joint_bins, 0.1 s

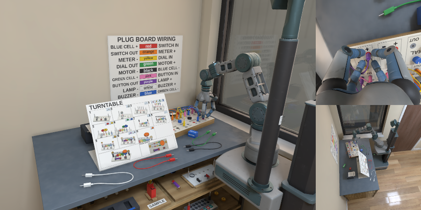R joints 53 -57 23 97 0 60 -38, 560 -108 72, 0 0 -100, 75 66 0, 31, tips 0 -25 158, 25 0 157, 0 25 157, -25 0 158. Torso joints 555. Base. Camera -468 866 610, 81 -49 -33, -51 -86 2

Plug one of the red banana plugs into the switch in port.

126 131 123 122 128 139 127 49 128 128 128 128 128 128 128 128 128 128 128 128 128 128 128 128
